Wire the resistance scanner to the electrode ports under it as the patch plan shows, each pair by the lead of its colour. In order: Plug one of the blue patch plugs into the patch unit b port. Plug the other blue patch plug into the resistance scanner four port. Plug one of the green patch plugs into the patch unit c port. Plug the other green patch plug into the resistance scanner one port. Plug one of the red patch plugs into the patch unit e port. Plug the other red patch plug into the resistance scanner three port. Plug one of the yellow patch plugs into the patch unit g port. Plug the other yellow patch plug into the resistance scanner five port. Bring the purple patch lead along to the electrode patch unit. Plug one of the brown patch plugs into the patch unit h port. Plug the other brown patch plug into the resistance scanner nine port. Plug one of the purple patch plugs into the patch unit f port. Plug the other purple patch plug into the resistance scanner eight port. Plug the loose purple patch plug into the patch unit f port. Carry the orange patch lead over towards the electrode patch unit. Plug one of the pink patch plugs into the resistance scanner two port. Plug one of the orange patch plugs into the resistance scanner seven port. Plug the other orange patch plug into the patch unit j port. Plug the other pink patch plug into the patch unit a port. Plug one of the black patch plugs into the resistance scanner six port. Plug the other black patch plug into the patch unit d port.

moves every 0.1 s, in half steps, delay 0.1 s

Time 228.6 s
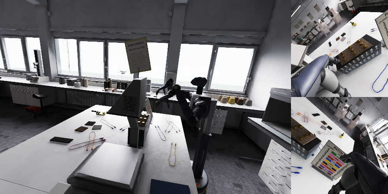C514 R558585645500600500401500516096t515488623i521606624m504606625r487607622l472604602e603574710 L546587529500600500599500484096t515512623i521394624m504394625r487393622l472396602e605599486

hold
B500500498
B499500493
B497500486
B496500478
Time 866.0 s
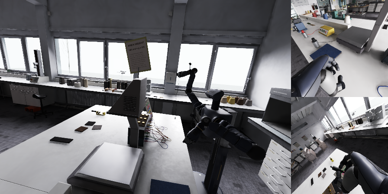C514 R600516638418538457457510590001t519534607i519557608m506544564r490543556l478542551e656570667 L581629454470588537565490576007t518469606i518437608m507456574r490460566l478461559e671609406

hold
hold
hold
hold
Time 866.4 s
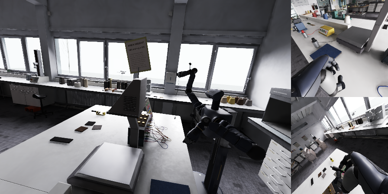C514 R600516638418538457457510590001t519534607i519557608m506544564r490543556l478542551e656570667 L581629454470588537565490576007t518469606i518437608m507456574r490460566l478461559e671609406

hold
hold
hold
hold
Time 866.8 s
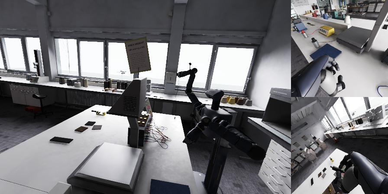C514 R600516638418538457457510590001t519534607i519557608m506544564r490543556l478542551e656570667 L581629454470588537565490576007t518469606i518437608m507456574r490460566l478461559e671609406

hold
R498504498
R496510498502502500500
R494516494504504498500
R492522490504504498500
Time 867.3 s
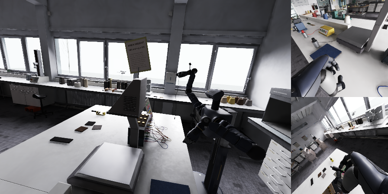C514 R600517638418538457458510590001t519534607i519557608m506544564r490543556l478542551e656570667 L581629454470588537565490576007t518469606i518437608m507456574r490460566l478461559e671609406

R490524488504506498500
R490524488504506498500
R490524486504504498500e506504504
R490524488506504498500e512502506
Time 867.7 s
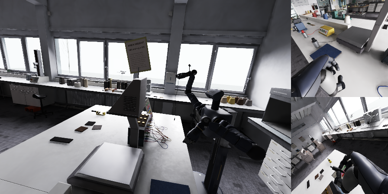C514 R598522635417540462462508592001t519534607i519557608m506544564r490543556l478542551e655572668 L581629454470588537565490576007t518469606i518437608m507456574r490460566l478461559e671609406

R492524490504506498500e508502504
R490524488504504498500
R490524486504504498500
R488524488504506498500
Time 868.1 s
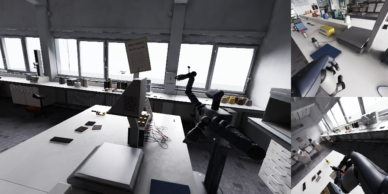C514 R595528633416543466465505593001t519534607i519557608m506544564r490543556l478542551e657573669 L581629454470588537565490576007t518469606i518437608m507456574r490460566l478461559e671609406

R490524488504506498500
R492524488506504498500
R492524488506504498500
R492522490504504498500e504500502
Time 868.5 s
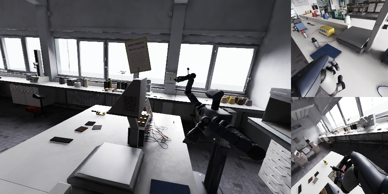C514 R593533630415545471469502595001t519534607i519557608m506544564r490543556l478542551e655574669 L581629454470588537565490576007t518469606i518437608m507456574r490460566l478461559e671609406

R494518494e510498502
R498512498e510500504
R500510498500500500500e506502504
R500508500
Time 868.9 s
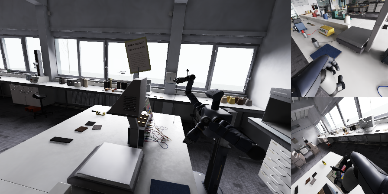C514 R592537629415546474470500596001t519534607i519557608m506544564r490543556l478542551e657574670 L581629454470588537565490576007t518469606i518437608m507456574r490460566l478461559e671609406

R500506500
R500506500
R500506500
R500506500
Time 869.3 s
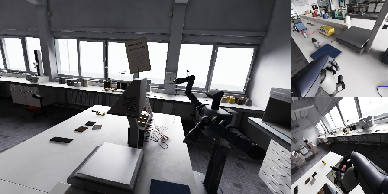C514 R592539629415546474471500596001t519534607i519557608m506544564r490543556l478542551e657575670 L581629454470588537565490576007t518469606i518437608m507456574r490460566l478461559e672609406

hold
R502502500
hold
R500500500
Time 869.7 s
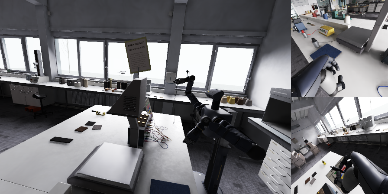C514 R592540629415546474471500596001t519534607i519557608m506544564r490543556l478542551e657575671 L581629454470588537565490576007t518469606i518437608m507456574r490460566l478461559e672609406

hold
hold
R498516484500502496500
R494534464498504490500t500505497
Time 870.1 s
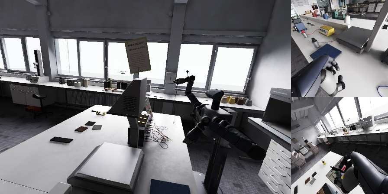C514 R592540629415546474471500596001t519534607i519557608m506544564r490543556l478542551e657575671 L581629454470588537565490576007t518469606i518437608m507456574r490460566l478461559e672609406

R490554438496506484500e488472478
R486568420496506480500e492458470
R486574412496508480500e484452462
R488574414496508478500t500506497i500495497e482448454
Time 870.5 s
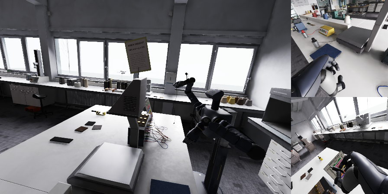C514 R590551617420554476475505597001t518535606i519557608m506544564r490543556l478542551e655570666 L581629455470588537565490576007t518469606i518437608m507456574r490460566l478461559e671609406

R486576416496506478500t501507497i501494497m500501499e480446448
R486574416496506478500t501508496i502493496e476448442
R486576416496508478500t501509496i502492496e470452434
R486576414496508478500t501510495i501491495l500500499e468454426
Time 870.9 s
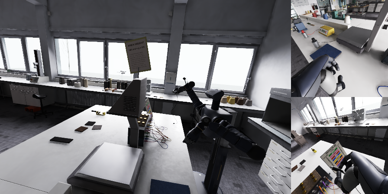C514 R587568598427565479482512598001t518535606i519557608m506545563r490543556l478542551e650558655 L581629454470588537565490576007t518469606i518437608m507456574r490460566l478461559e671609406

R486576414496506478500e458464424
R486576414496506478500e458470420
R484576416496506478500e460474412
R480576422500508476500e456484408
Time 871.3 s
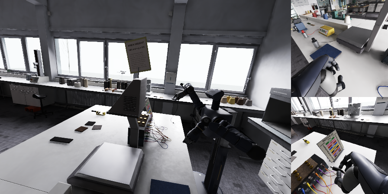C514 R584586580438576481490517598001t518535606i518557608m506545563r490543556l478542551e641550638 L581629454470588537565490576007t518469606i518437608m507456574r490460566l478461559e671609406

R468580440516510476500e455486392
R456584462530512478500e449500384
R452592476524512486500e444522412
R452602480508510494500t501508496i502493496e442540444
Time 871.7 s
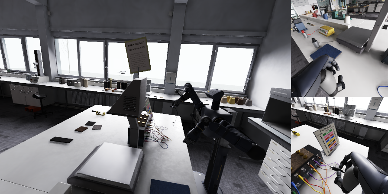C514 R578604567451587495501506600001t518535606i518557608m506545563r490543556l478542551e631547615 L581629454470588537565490576007t518469606i518437608m507456574r490460566l478461559e671609406

R454604484498508500500t501509496i502492496e438552464
R456604486496508500500e438560470
R456604484496508500500t501509495i501491495
R452602480496508500500
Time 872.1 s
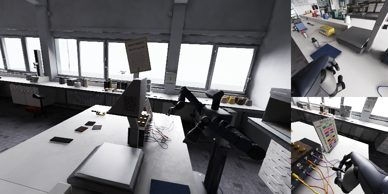C514 R567627563453588501508504600001t518535606i520557608m506545563r490543556l478542551e617558604 L581629455470588537565490576007t518469606i518437608m507456574r490460566l478461559e671609406

R442594484496508500500
R430584492496510498500e454578474
R418562500496510496500e458582484
R416542508496508496500
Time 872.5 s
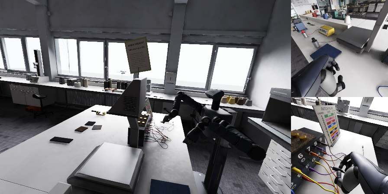C514 R555648560454589502516506599001t518535606i518557608m506545563r490543556l478542551e607573597 L581629454470588537564490576007t518469606i518437608m507456574r490460566l478461559e671609406

R426522512
R438508510e482548496
R446500510e482550502
R450502512e486544498
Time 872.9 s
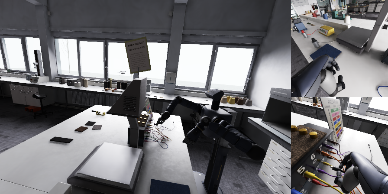C514 R538654561457590502519507598001t518535606i518557608m506545563r490543556l478542551e601587594 L581629454470588537565490576007t518469606i518437608m507456574r490460566l478461559e671609406

R460500510e490532494
R472500506e494522494
R486498504t501508496i502493496
Rt501505498i501495498
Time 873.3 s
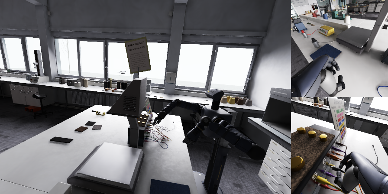C514 R529655563457590502519507598001t518535606i518557608m506545563r490543556l478542551e599594593 L581629454470588537565490576007t518469606i518437608m507456574r490460566l478461559e671609406

Rt500504498i500496498
R500500500l500500501
Rm500499501
Ri501495498
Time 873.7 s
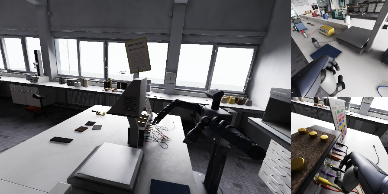C514 R529654564456590502519507598002t518535606i518557608m506545563r490543556l478542551e599594593 L581629454470588537565490576007t518469606i518437608m507456574r490460566l478461559e671609406

R500498500500502500500
R494496500500504500500
R486496500500506500500e498516484
R486498502e496520488
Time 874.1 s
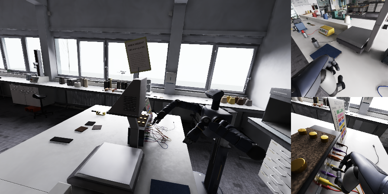C514 R528654564456590502521507598001t518535606i518557608m506544564r490543556l478542551e599595592 L581629454470588537565490576007t518469606i518437608m507456574r490460566l478461559e671609406

R488500502e498514494
R490500502500500500500e498514496
R492498502e498512496
Re498508498
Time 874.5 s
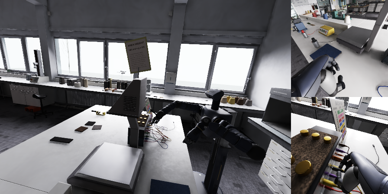C514 R525654564456590503522507597001t518535606i518557608m506544564r490543556l478542551e598598590 L581629454470588537565490576007t518469606i518437608m507456574r490460566l478461559e671609406

R498500502
hold
hold
hold
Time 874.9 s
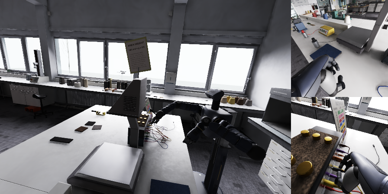C514 R525654564456590503522507597001t518535606i518557608m506544564r490543556l478542551e598600590 L581629454470588537565490576007t518469606i518437608m507456574r490460566l478461559e671609406

R498500502t501505498i501494497r500500501
R494500502t501509496i502491495
R492500502t501511495i502489494l501500500e498512496
R492500502t502513493i502487492r500500499e496520498
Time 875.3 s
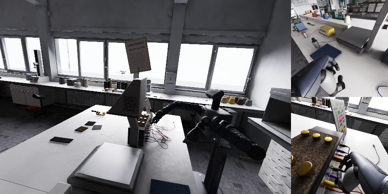C514 R525654564456590503522507597001t517535606i519557608m506544564r490543557l478542551e598600590 L581629454470588537565490576007t518469606i518437608m507456574r490460566l478461559e671609406

R490502502t503515492i503486491m500501499
R490502504t503517490i502484489
Rt504519489i502482488
Rt505521487i504480486
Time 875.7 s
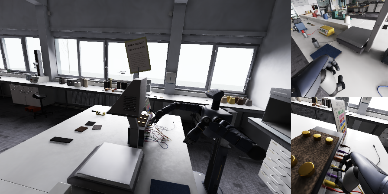C514 R524654564456590503522507597001t516536606i519557608m506545563r490543556l478542551e598602590 L582629454470588537565490576007t518469606i518437608m507456574r490460566l478461559e671609406

hold
hold
R490500504
R486502504e498518492
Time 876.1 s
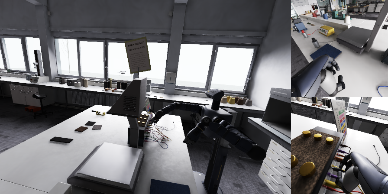C514 R524654564456590503522507597001t516536606i518557608m506545563r490543556l478542551e598602590 L582629454470588537565490576007t518469606i518437608m507456574r490460566l478461559e671609406

R484502506
R480502508
R478502506
R476504508e500514488
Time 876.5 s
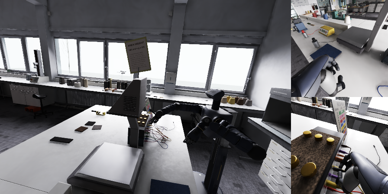C514 R523653564457590503522507597000t515536605i518557608m506545563r490543556l478542551e598604589 L582629454470588537565490576007t518469606i518437608m507456574r490460566l478461559e671609406

R478504508e500514492
Re498512494
R488502506
R494502506
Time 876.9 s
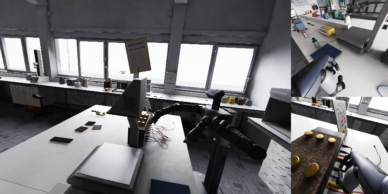C514 R522653564457590504523507597000t514536605i518558608m506545563r490543556l478542551e598607587 L582629454469588537565490576007t518469606i518437608m507456574r490460566l478461559e672609406

R496502506
hold
hold
hold
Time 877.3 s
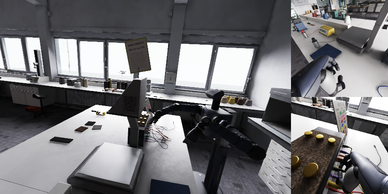C514 R522654564456590504522507597000t515536605i518557608m506545563r490543556l478542551e598606589 L582629454470588537565490576007t518469606i518437608m507456574r490460566l478461559e671609406

R496500504t504516491i503484490
R498500502t501505497i501494497
Rt500499500i500501500
R500498502t499498500i499502500
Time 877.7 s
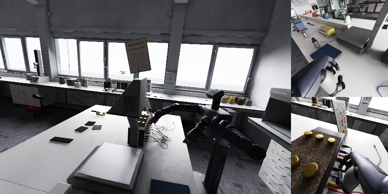C514 R522653564456590504523507597001t515536606i519557608m506545563r490543556l478542551e598606589 L581629454470588537565490576007t518469606i518437608m507456574r490460566l478461559e671609406

R508496498t500496502i499504500
R524492496t500497500
R558482490i500503500e498474542
R590472483t501500499i500502500m500499504r500498502l500499502e504448552
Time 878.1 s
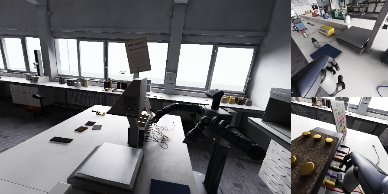C514 R526652564456590504522507597007t514532606i518561608m506545563r490543556l478542551e597605591 L581629454470588537565490576007t518469606i518437608m507456574r490460566l478461559e671609406

R610468485502496500500t502500500m500499506r500499504l500499503e512424550
R616470493502490500500m500500506r500497505l501497504e522406548
R606476521504478502500t502500500m500500506r500499506l501499505e532400562
R594482549506466502500m500499505e534426588
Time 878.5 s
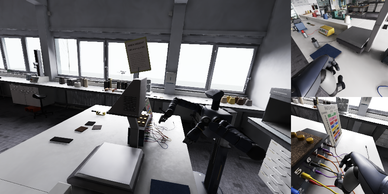C514 R549646561454589502516506599007t516532606i518563608m506545569r490540561l479539555e600590603 L581629454470588537565490576007t518469606i518437608m507456574r490460566l478461559e671609406

R576482580506464500500t501500500m500499504r500501503l500500503e535462616
R557478602502466498500r500500502
R543474614498470498500r500500502l500500502
R539474616498474498500m500500501
